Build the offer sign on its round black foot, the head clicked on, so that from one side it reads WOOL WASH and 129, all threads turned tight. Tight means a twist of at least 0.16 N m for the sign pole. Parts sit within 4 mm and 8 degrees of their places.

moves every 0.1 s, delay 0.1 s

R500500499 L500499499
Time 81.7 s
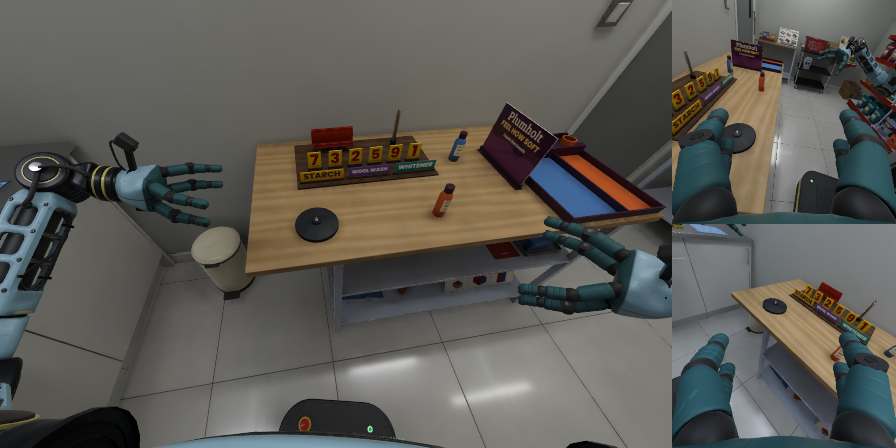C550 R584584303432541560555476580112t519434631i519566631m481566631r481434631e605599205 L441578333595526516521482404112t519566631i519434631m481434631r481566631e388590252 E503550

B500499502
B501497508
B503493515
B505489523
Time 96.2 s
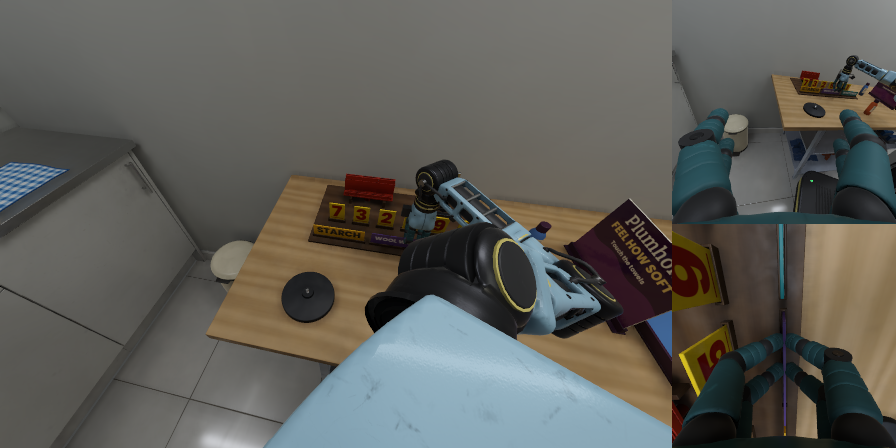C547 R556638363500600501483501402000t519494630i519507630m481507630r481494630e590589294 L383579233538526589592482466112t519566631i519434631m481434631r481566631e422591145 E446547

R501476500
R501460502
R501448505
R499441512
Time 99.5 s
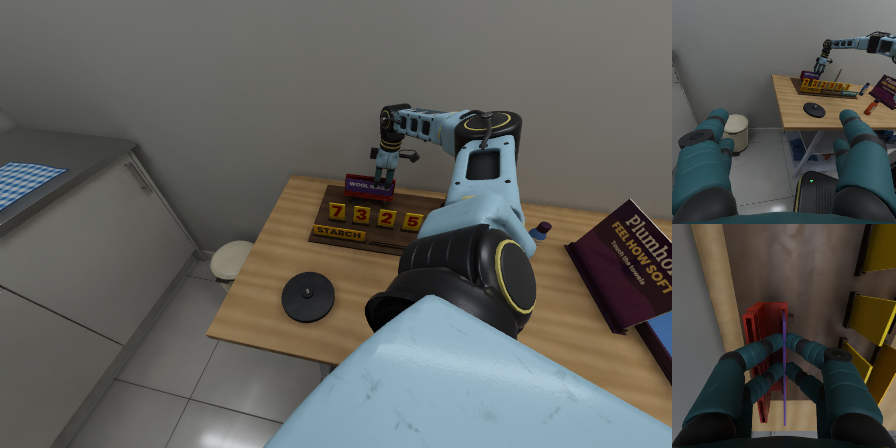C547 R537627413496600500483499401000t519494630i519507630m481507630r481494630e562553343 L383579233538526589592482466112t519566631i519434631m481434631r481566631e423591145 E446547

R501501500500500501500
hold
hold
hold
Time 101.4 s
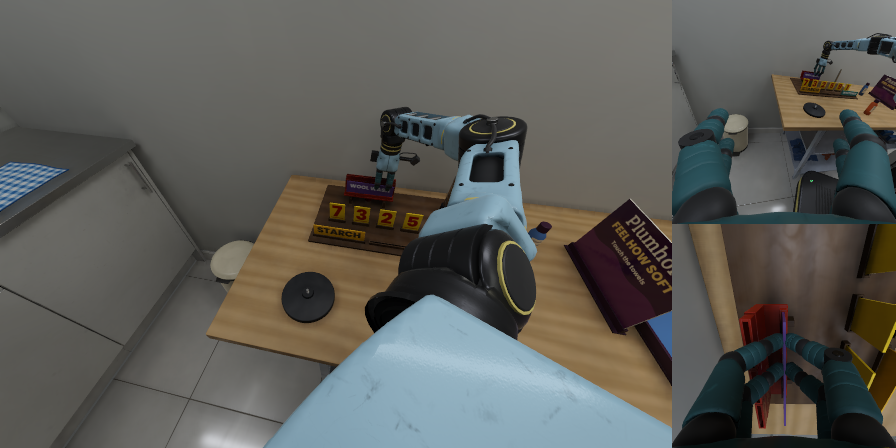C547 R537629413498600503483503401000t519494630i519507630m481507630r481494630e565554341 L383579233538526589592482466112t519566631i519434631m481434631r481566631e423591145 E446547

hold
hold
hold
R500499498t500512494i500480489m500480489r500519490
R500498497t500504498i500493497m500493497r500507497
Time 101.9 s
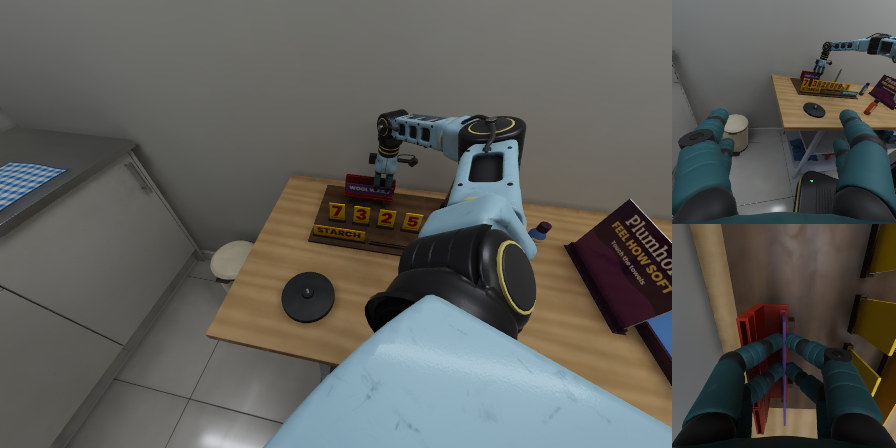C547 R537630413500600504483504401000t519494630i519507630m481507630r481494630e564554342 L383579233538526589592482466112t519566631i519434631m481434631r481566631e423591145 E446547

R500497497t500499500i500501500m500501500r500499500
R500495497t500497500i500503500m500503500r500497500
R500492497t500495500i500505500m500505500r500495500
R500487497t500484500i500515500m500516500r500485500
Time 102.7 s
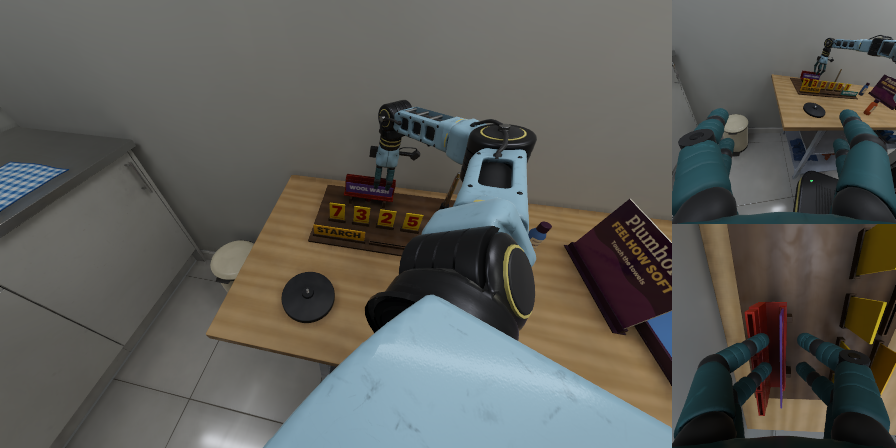C547 R538621412499600504483504401030t519477631i519523631m481522631r481477631e569558339 L383579233538526589592482466112t519566631i519434631m481434631r481566631e423591145 E446547

R542476474501500509500
R554487466501501511500
R560496462501501511500
R563500460501501511500
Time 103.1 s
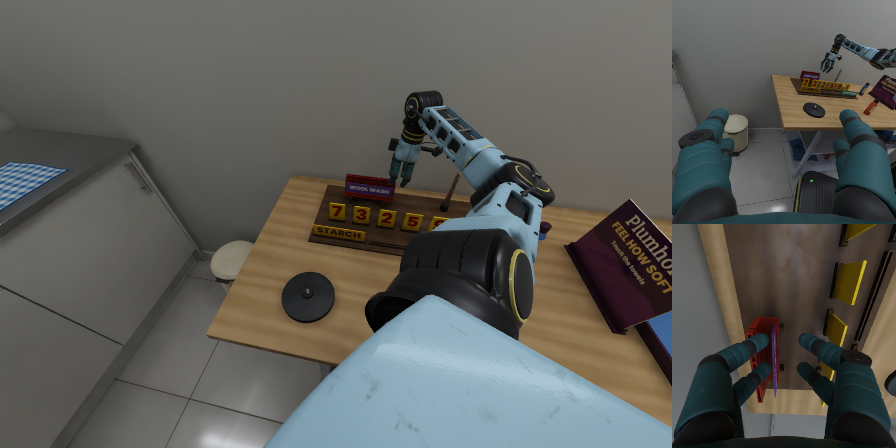C547 R551615403487599506483504402030t519477631i519523631m481523631r481477631e578574328 L383579233538526589592482466112t519566631i519434631m481434631r481566631e422591145 E446547

R563501459501500511500
R562501459501500512500
R562501459501500512500
R562501459501500512500
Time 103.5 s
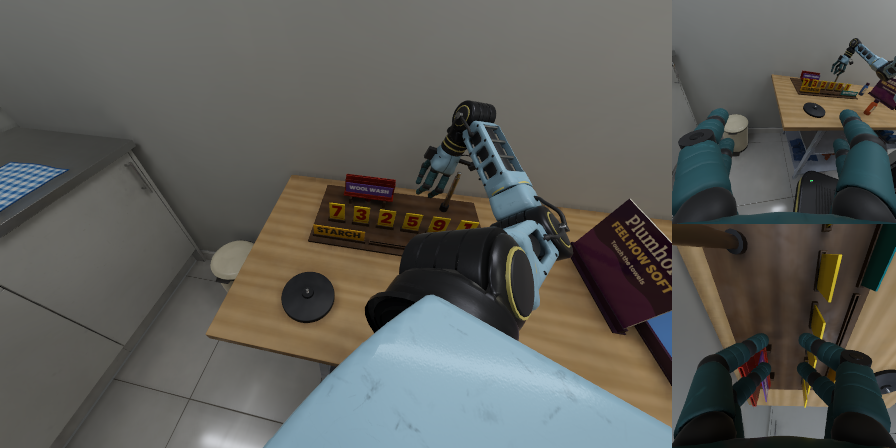C547 R571615392474596507482503402030t519477631i519523631m481523631r481477631e585583314 L383579233538526589592482466112t519566631i519434631m481434631r481566631e422591145 E446547

R562501459501500512500
R561502459500499512500
R557505461501499512500
R552510465501499510500
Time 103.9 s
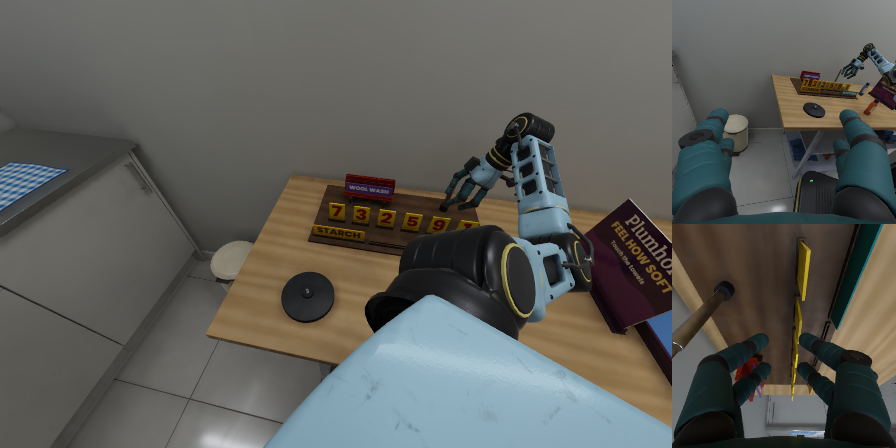C547 R589616380461592508483501402030t519477631i519523631m481523631r481477631e589585305 L383579233538526589592482466112t519566631i519434631m481434631r481566631e422591145 E446547

R537518474501500507500
R522524484500500504500
R510520492
hold
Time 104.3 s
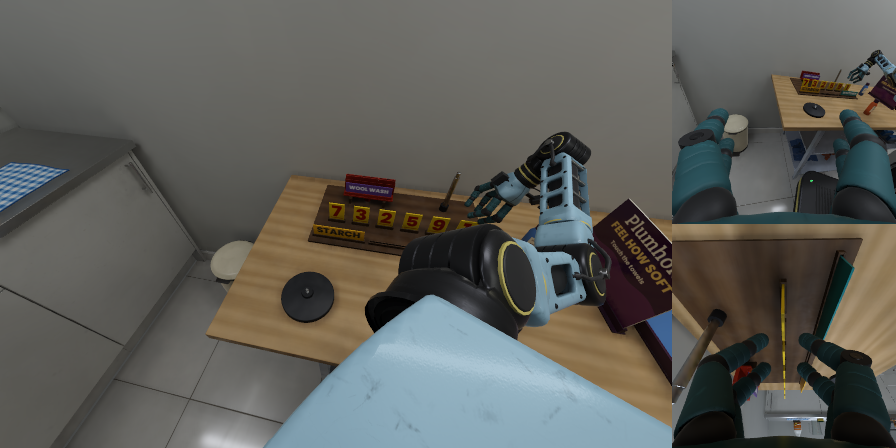C547 R599622374455589508483500402030t519477631i519523631m481523631r481477631e590585302 L383579233538526589592482466112t519566631i519434631m481434631r481566631e422591145 E446547

hold
hold
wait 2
R500500500
R500502500t500504500i500496500m500496500r500505500
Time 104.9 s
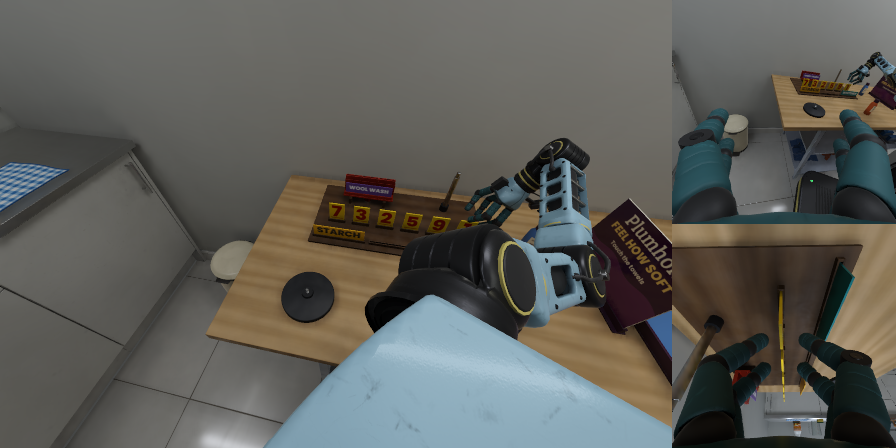C547 R599623374455589508483500401030t519477631i519523631m481523631r481477631e590585302 L383579233538526589592482466112t519566631i519434631m481434631r481566631e422591145 E446547

R500512501e496505502
R500523501501500501500t500504500i500496500m500496500r500505500e494509502
R500529501t500504500i500496500m500496500r500505500
R500529500t500504500i500496500m500496500r500505500
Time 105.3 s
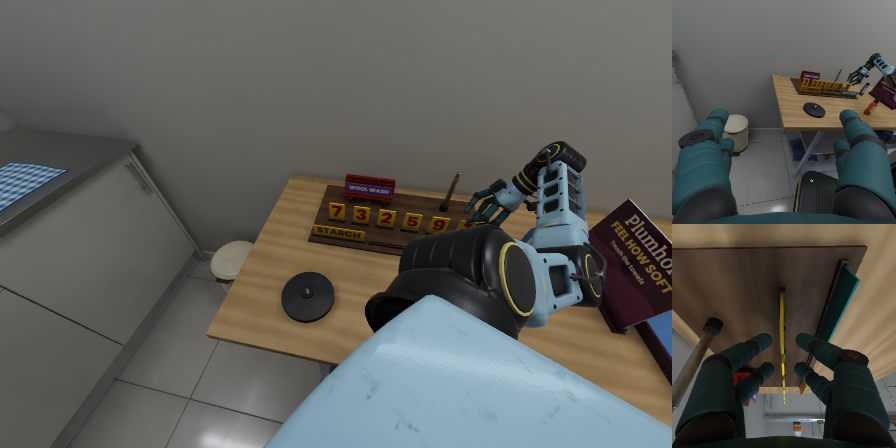C547 R599628374455589508483500401022t519481631i519519631m481519631r481482631e588587303 L383579233538526589592482466112t519566631i519434631m481434631r481566631e422591145 E446547

R500520500t500504500i500496500m500496500r500505500
R500511499t500504500i500496500m500496500r500505500
Rt500504500i500496500m500496500r500505500
Rt500504500i500496500m500496500r500505500
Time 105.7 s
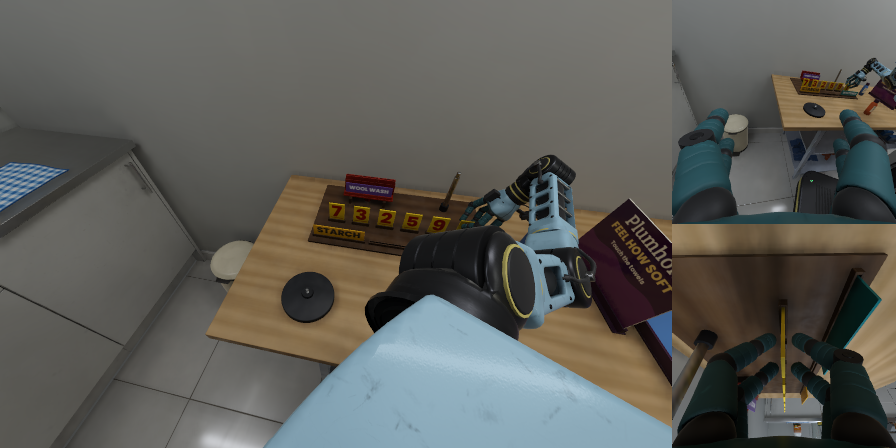C547 R599634374454589508483500401013t519486631i519515631m481515631r481487631e588589303 L383579233538526589592482466112t519566631i519434631m481434631r481566631e422591145 E446547

Rt500504500i500496500m500496500r500505500
Rt500504500i500496500m500496500r500505500
Rt500504500i500496500m500496500r500505500
Rt500504500i500501500m500501500r500501500
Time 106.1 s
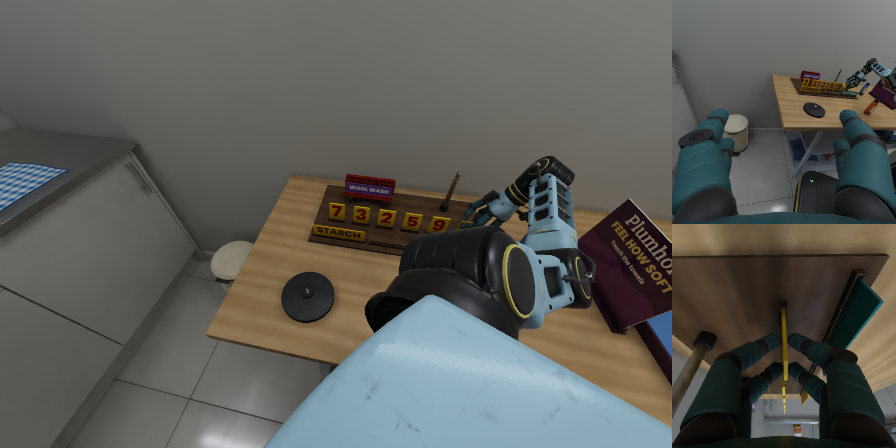C547 R599634374455589508483501401004t519491631i519510631m481511631r481492631e588589303 L383579233538526589592482466112t519566631i519434631m481434631r481566631e422591145 E446547

Rt500504500m500501500
Rt500503498i500493497m500492497r500508496
Rt500506496i500485494m500484493r500515493
Rt500510494i500479490m500478489r500520489
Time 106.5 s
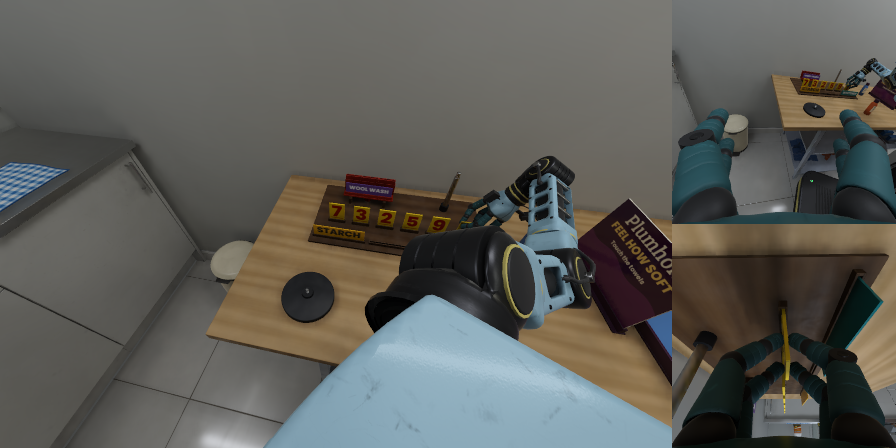C547 R599634374455589508483501401001t519493631i519510631m481511631r481494631e588589303 L383579233538526589592482466112t519566631i519434631m481434631r481566631e422591145 E446547

Ri500482492m500480490r500519490
Ri500484492
hold
hold
R500500500
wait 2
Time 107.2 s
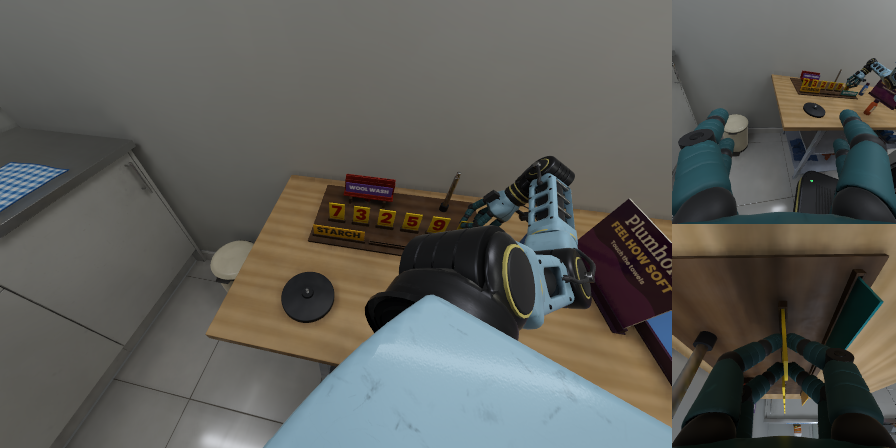C547 R599634374455589508483500402000t519493630i519508630m481509631r481494631e587589303 L383579233538526589592482466112t519566631i519434631m481434631r481566631e422591145 E446547

R500499500
hold
hold
R500488500
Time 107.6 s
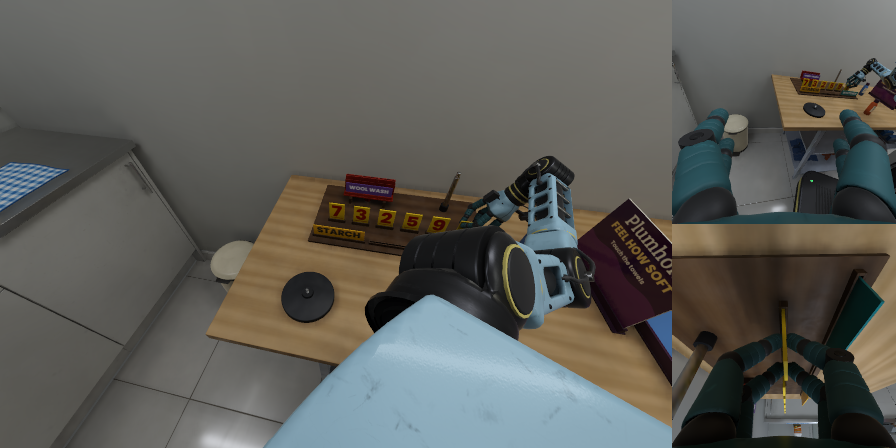C547 R599634375455589508483500402000t519493630i519508630m481509631r481494631e587589303 L383579233538526589592482466112t519566631i519434631m481434631r481566631e422591145 E446547

R500476500
R501459502
R500447505
R493440510e504483512
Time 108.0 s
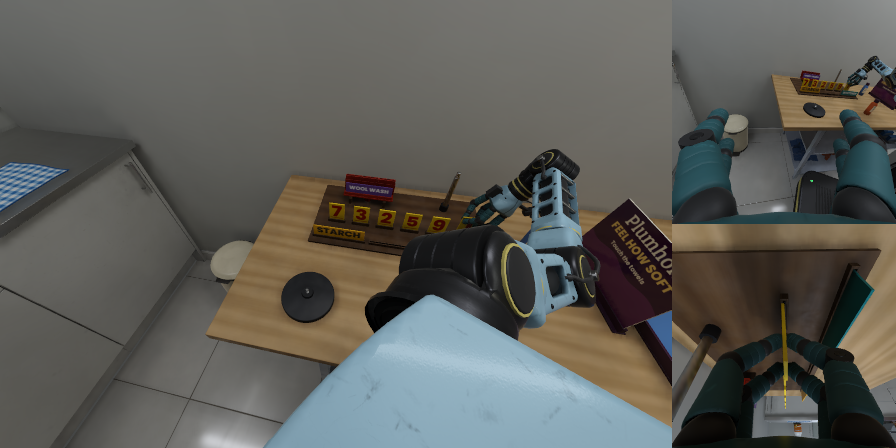C547 R599626375455589509483501402000t519493630i519508630m481509631r481494631e589585303 L383579233538526589592482466112t519566631i519434631m481434631r481566631e422591145 E446547

R483441514
R466453521501500501500e500488515
R452468526501500502500e498492514
R442483529501500503500
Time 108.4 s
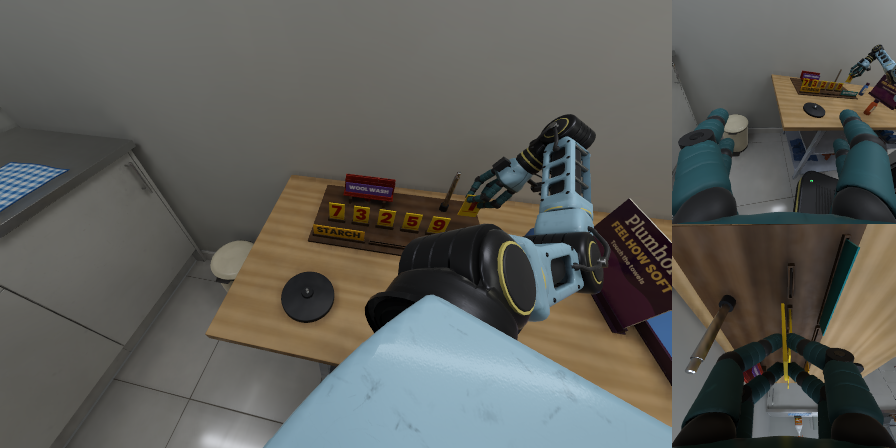C547 R593609380455589509482501402000t519493630i519508630m481509631r481494631e589581308 L383579233538526589592482466112t519566631i519434631m481434631r481566631e422591145 E446547

R437491530
R434495531501500503500
R433496531501500503500
R434496531501500504500
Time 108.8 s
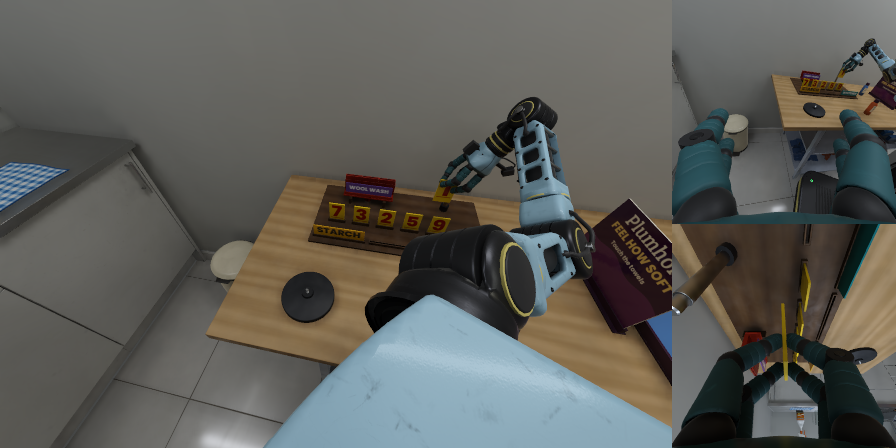C547 R573606389453588510483501402000t519493630i519508630m481509631r481494631e586581313 L383579233538526589592482466112t519566631i519434631m481434631r481566631e422591145 E446547

R434496531
R434496531502500503500
R434497531502500503500
R434497531502500503500
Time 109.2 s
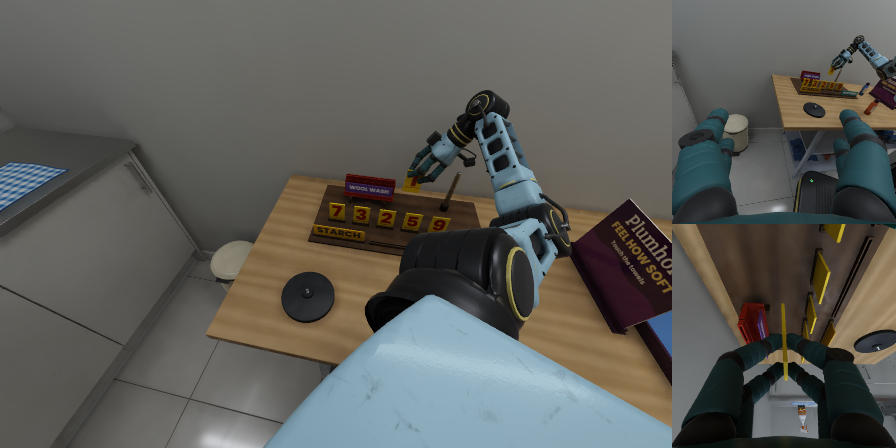C547 R552605399451586510483501401000t519493630i519508630m481509631r481494631e582579321 L383579233538526589592482466112t519566631i519434631m481434631r481566631e422591145 E446547

R435496531502500503500
R434496531502500503500
R436497532502500503500
R442500534502500503500
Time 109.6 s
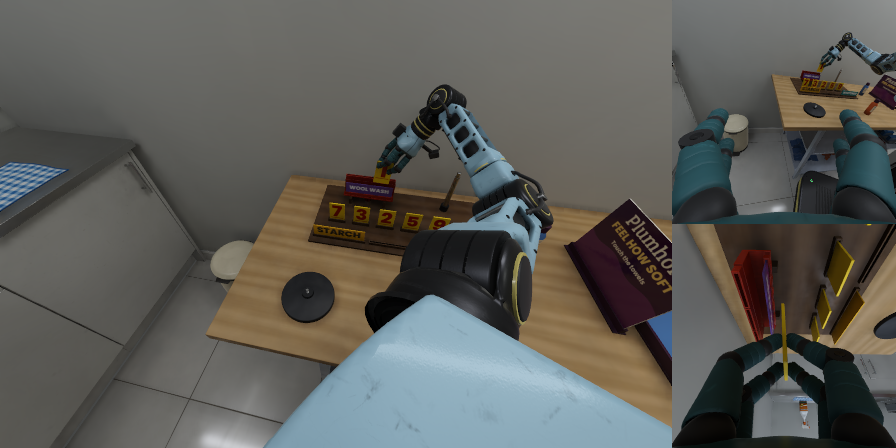C547 R530605408448585510484502401000t519493630i519508630m481509631r481494631e575573331 L383579233538526589592482466112t519566631i519434631m481434631r481566631e422591145 E446547

R452504535501500503500
R474508535
R495508536502503501500
R508503530
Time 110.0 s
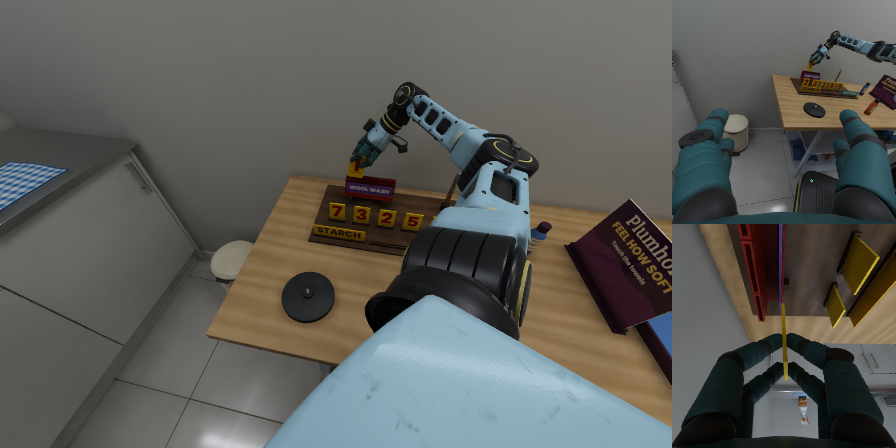C547 R514607417446584507487499401000t519493630i519508630m481509631r481494631e565553341 L383579233538526589592482466112t519566631i519434631m481434631r481566631e423591145 E446547

R508499521
R502498511
hold
hold
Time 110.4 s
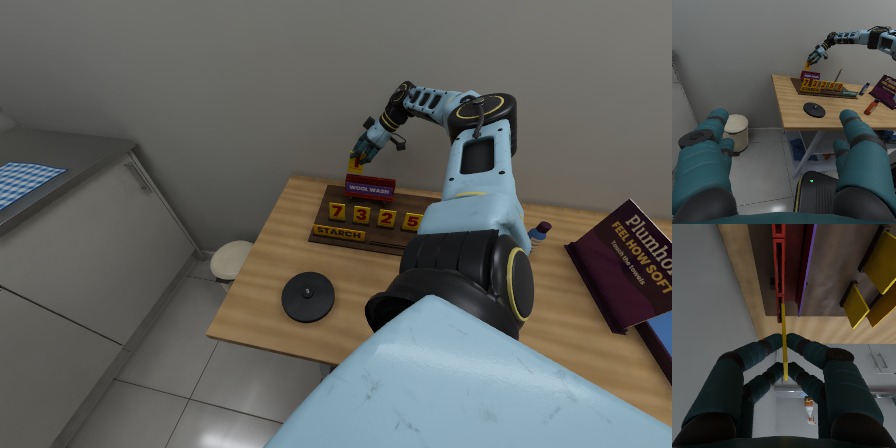C547 R516608424446583511483502401000t519493630i519508630m481509631r481494631e558547344 L383579233538526589592482466112t519566631i519434631m481434631r481566631e423591145 E446547

hold
hold
R500503499501502500500
R499506498501503500500
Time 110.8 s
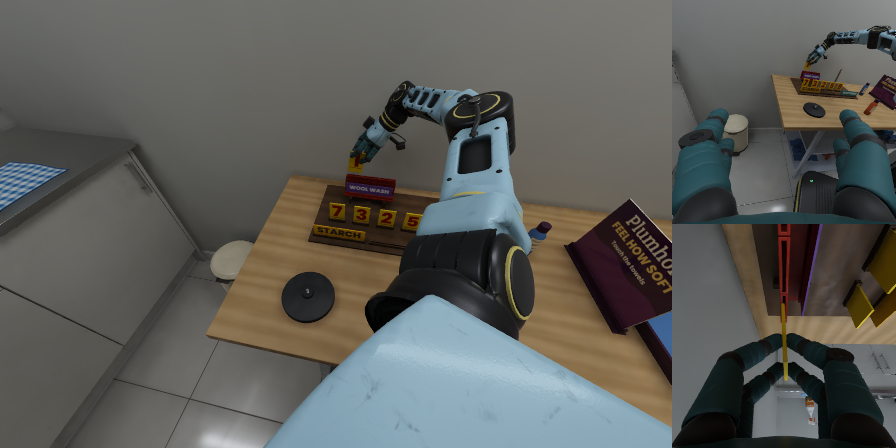C547 R516608425446583512483503402000t519493630i519508630m481509631r481494631e559547344 L383579233538526589592482466112t519566631i519434631m481434631r481566631e423591145 E446547

R499508498
R499507499500502500500
R501506499499501501500
R501504500498500502500
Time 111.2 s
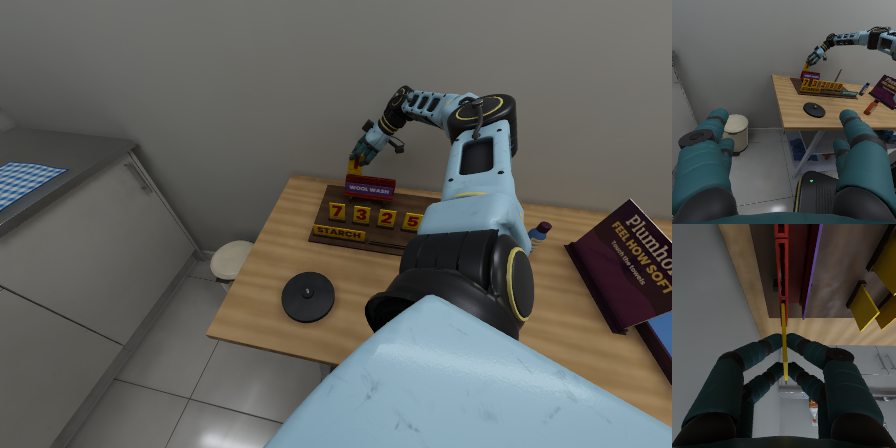C547 R516611425446583513480503402000t519493630i519508630m481509631r481494631e559548344 L383579233538526589592482466112t519566631i519434631m481434631r481566631e423591145 E446547

R501502500
hold
hold
hold
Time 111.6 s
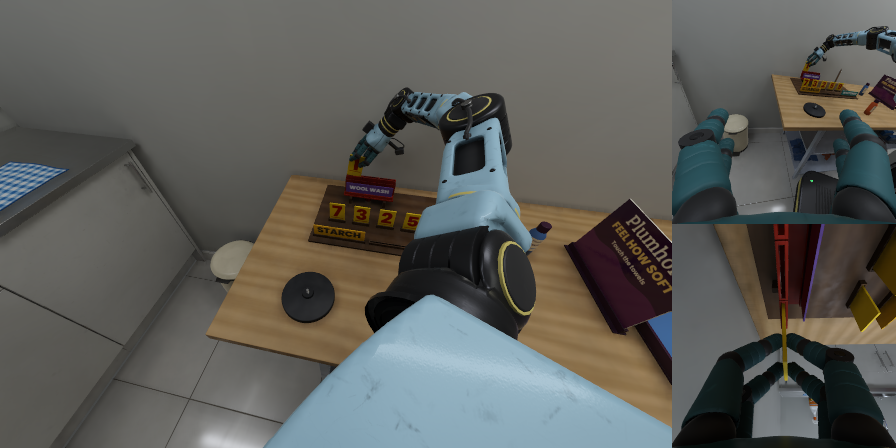C547 R516611425445583512480501402000t519493630i519508630m481509631r481494631e557548345 L383579233538526589592482466112t519566631i519434631m481434631r481566631e423591145 E446547

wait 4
R501499498
hold
hold
R500499498
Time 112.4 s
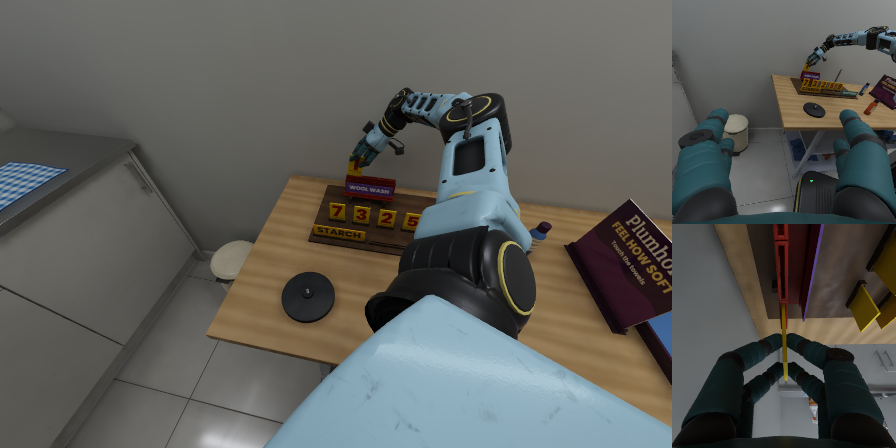C547 R516612425445583512480501402000t519493630i519508630m481509631r481494631e557548345 L383579233538526589592482466112t519566631i519434631m481434631r481566631e423591145 E446547

hold
Rt500509496r500520489
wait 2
R502498498
R503499498
R502501498499500499500
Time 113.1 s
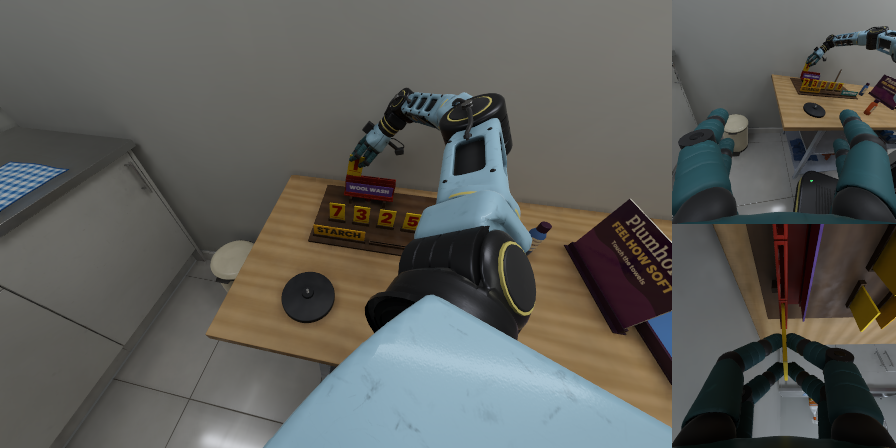C547 R516611425445583512480501402000t519493630i519508630m481509631r481495631e557548344 L383579233538526589592482466112t519566631i519434631m481434631r481566631e423591145 E446547

R500503498499500497500
R497505499499500495500
R496506500499500493500
R495506500499500493500
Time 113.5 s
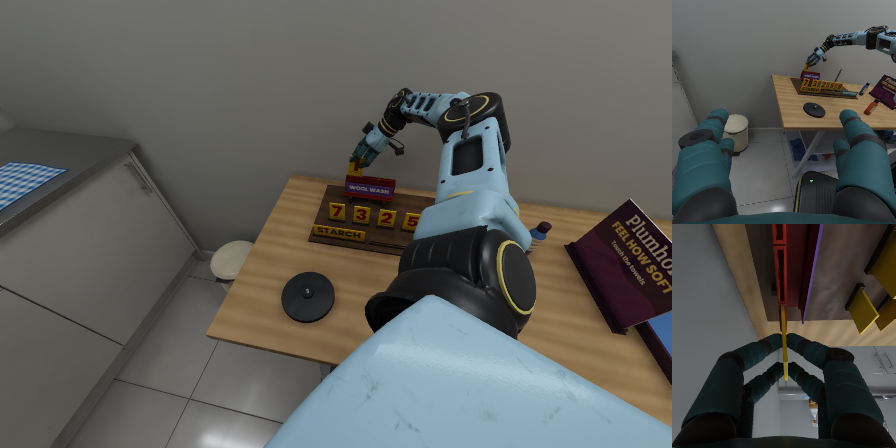C547 R516613425448585511480500402000t519493630i519508630m481509631r481495631e555547345 L383579233538526589592482466112t519566631i519434631m481434631r481566631e423591145 E446547

R496505500499500493500
R497504499
hold
hold
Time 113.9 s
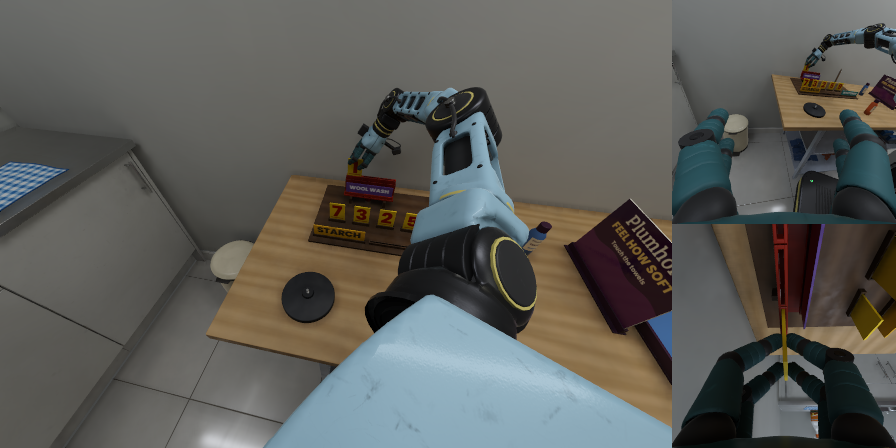C547 R515615425454588510480501402000t519493630i519508630m481509631r481495631e552547346 L383579233538526589592482466112t519566631i519434631m481434631r481566631e423591145 E446547

hold
hold
R500498498t500505498i500492496m500490495r500510495
Rt500499500i500499500m500501500r500501500
R500496499t500498500i500502500m500502500r500498500
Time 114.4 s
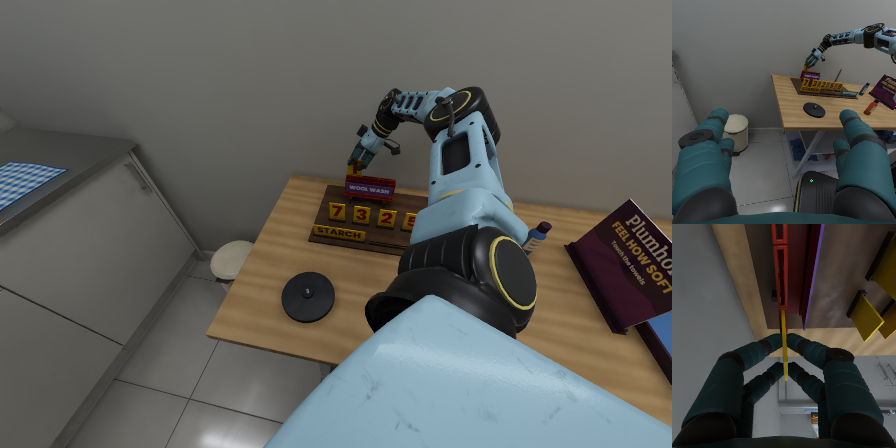C547 R515615425454588510480501402000t519493630i519508630m481510631r481494631e552547346 L383579233538526589592482466112t519566631i519434631m481434631r481566631e423591145 E446547

R501493499t500496500i500504500m500504500r500496500
R501483498t500489500i500511500m500510500r500487500
R503475497t500486500i500514500m500513500r500483499
R507476491499500499500t500489501i500510500m500509500r500487500
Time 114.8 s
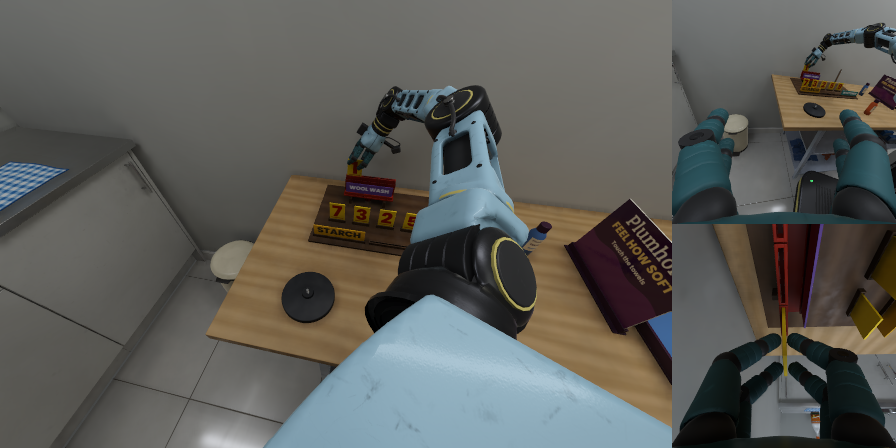C547 R515612425454588510481501402014t519485630i519515631m481516631r481487631e553545346 L383579233538526589592482466112t519566631i519434631m481434631r481566631e423591145 E446547

R511483486
R512491481499500498500r500498500
R511495478
R510500473500499498500
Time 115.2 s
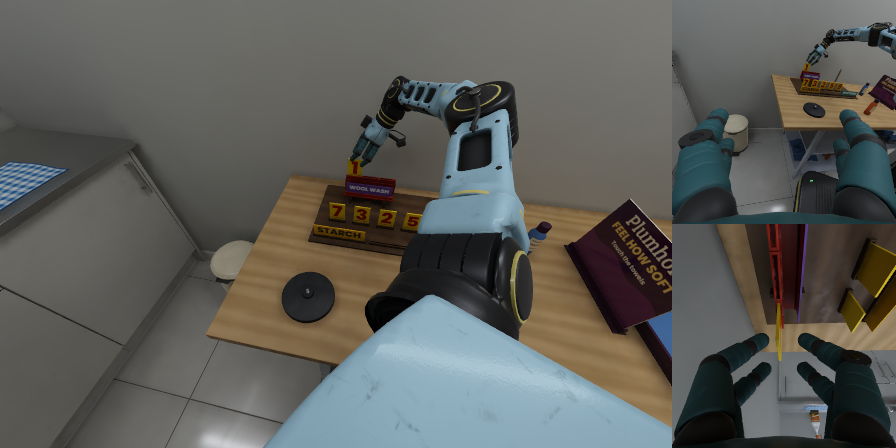C547 R518607422455589510480501402029t519477631i519523631m481523631r481477631e562544342 L383579233538526589592482466112t519566631i519434631m481434631r481566631e423591145 E446547

R512504469500498498500
R516507466499499497500
R523508461498499497500
R529511453498500496500
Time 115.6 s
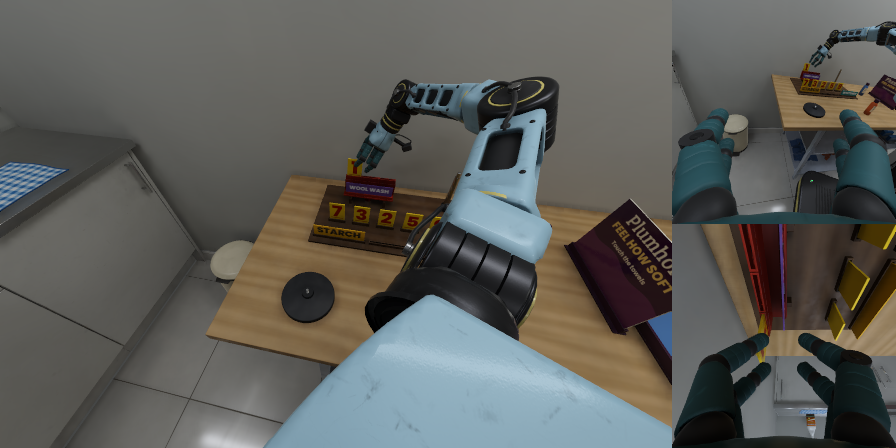C547 R522608413457590509482502402030t519477631i519523631m481523631r481477631e569536336 L383579233538526589592482466112t519566631i519434631m481434631r481566631e423591145 E446547

R533513447498500495500
R535514442498500495500
R534516443497499495500
R531519446497499495500
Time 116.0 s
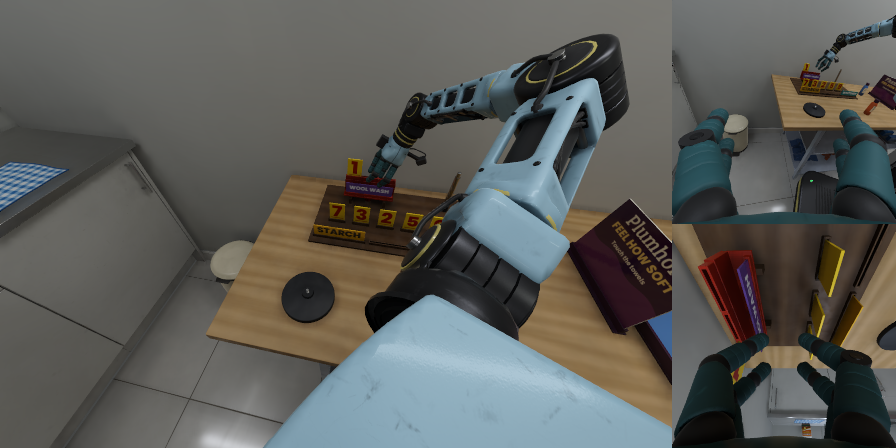C547 R532612397462592509482502402030t519477631i519523631m481523631r481477631e574525327 L383579233538526589592482466112t519566631i519434631m481434631r481566631e422591145 E446547

R525523457498499496500
R516527472498499497500
R509525486499499498500
R504517494
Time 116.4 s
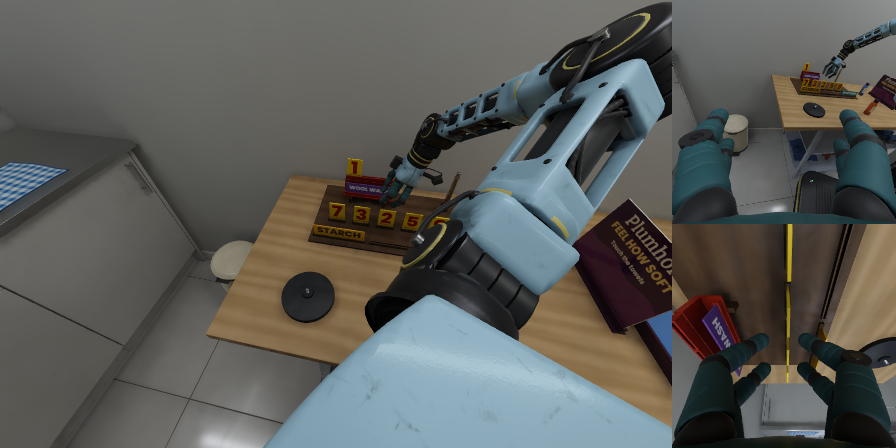C547 R539620385465594507483501402030t519477631i519523631m481523631r481477631e576522324 L383579233538526589592482466112t519566631i519434631m481434631r481566631e422591145 E446547

hold
hold
hold
hold
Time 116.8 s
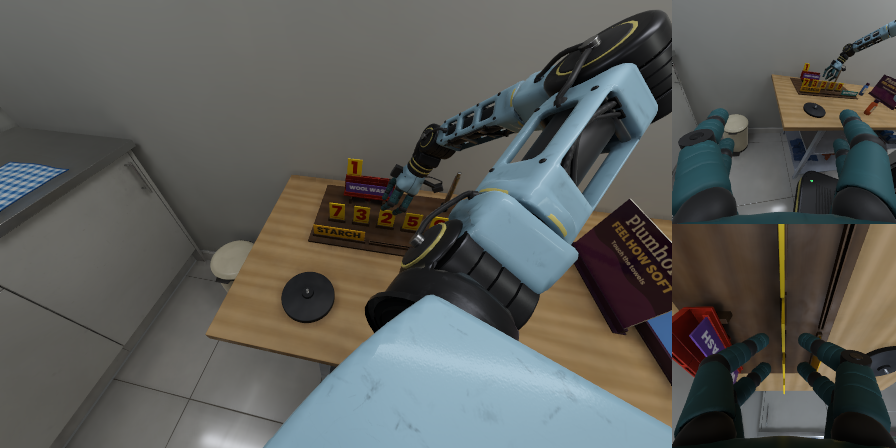C547 R540623384466594506483500401030t519477631i519523631m481523631r481477631e576523324 L383579233538526589592482466112t519566631i519434631m481434631r481566631e422591145 E446547

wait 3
R500500500
hold
hold
R501499500
hold
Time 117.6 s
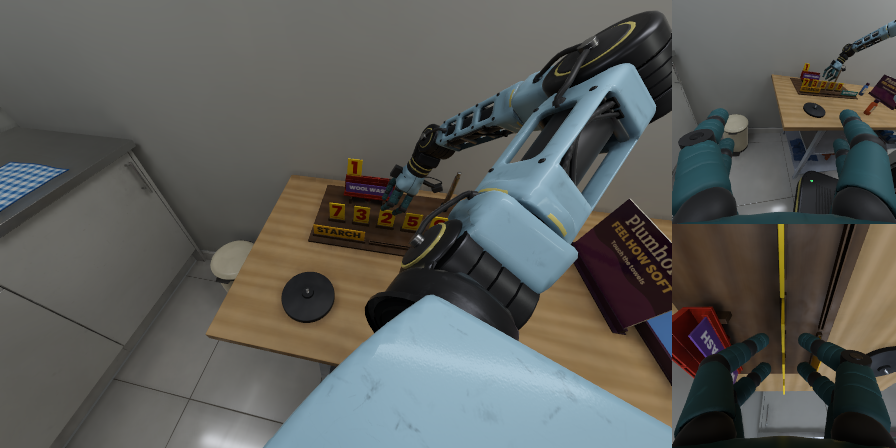C547 R540623385466594506483500401030t519477631i519523631m481523631r481477631e576523324 L383579233538526589592482466112t519566631i519434631m481434631r481566631e422591145 E446547

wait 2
R501511499t500505500i500496500m500495500r500505500
R501522499501500500500
R501530499t500505500
R501529499t500505500i500496501m500495500r500505500
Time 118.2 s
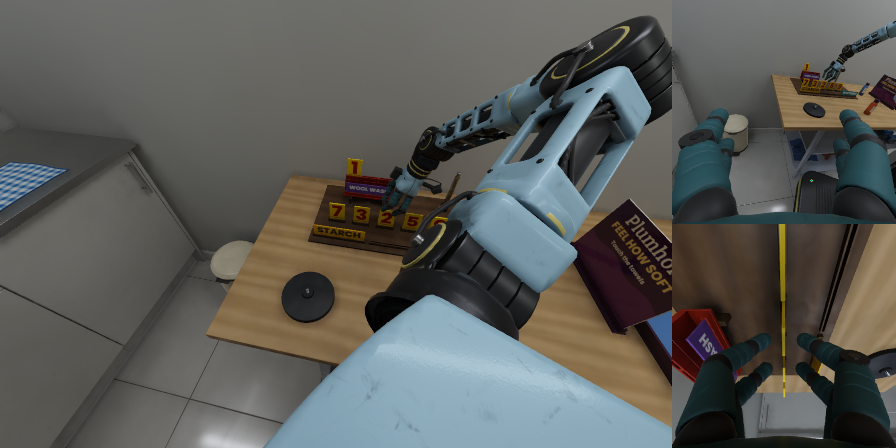C547 R540627385466594506483500401022t519481631i519520631m481519631r481481631e576526326 L383579233538526589592482466112t519566631i519434631m481434631r481566631e422591145 E446547

R501521499t500505500i500496501m500495500r500505500
Rt500505500i500496500m500495500
Rt500505500i500495500m500495500r500505500
Rt500505500i500494500m500495500r500505500
